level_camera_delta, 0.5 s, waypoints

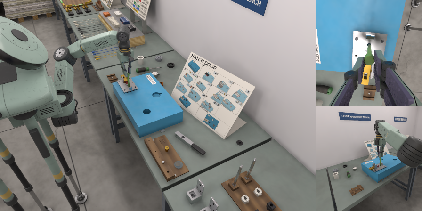R -190 830 1229, -1 100 2, -85 0 -53, 17. Base. Camera 1042, 0 67 74, 100 0 0

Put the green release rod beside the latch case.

R500513500500500500495 B500500500
